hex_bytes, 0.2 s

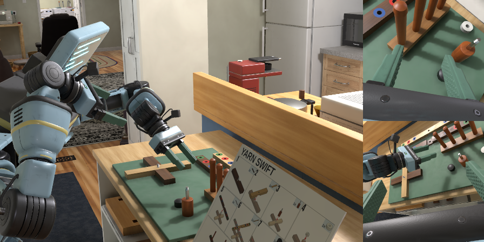R -188 316 1231, 64 50 59, 43 41 -81, 110. L -2 553 1438, 62 64 -45, -60 1 -80, 54. Base. Camera 682, -1 28 96, 100 3 0

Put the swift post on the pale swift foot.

80080080080080080000086CA5B9486557EE966832800800800
